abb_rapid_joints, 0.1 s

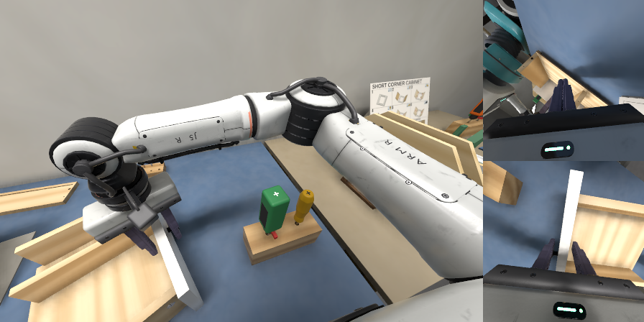R joints 100 -3 -92 89 -80 89 71, 365 89 95, 0 -3 -100, -35 94 -3, 44. L joints 94 95 -121 86 -27 87 -67, 289 384 48, -3 -89 -45, 62 33 -71, 0. Torso joints 289. Base. Camera 151 -26 468, 73 -23 -64, -30 -95 0
T_ROB_R: MoveAbsJ [99.7,-3.4,-92.4,89.0,-80.5,89.1,71.3], vmax, fine, tool0;
T_ROB_R: g_MoveTo 44.3;
T_ROB_L: MoveAbsJ [93.7,95.5,-121.2,86.4,-27.2,87.2,-67.1], vmax, fine, tool0;
T_ROB_L: g_MoveTo 0.0;
Set_torso [288.6];
Set_base [0.0,0.0,0.0];

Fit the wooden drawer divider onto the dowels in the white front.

T_ROB_R: MoveAbsJ [99.1,-3.4,-93.0,89.2,-81.2,88.3,71.5], vmax, fine, tool0;
T_ROB_L: g_MoveTo 5.0;
Set_base [0.1,0.0,0.0];
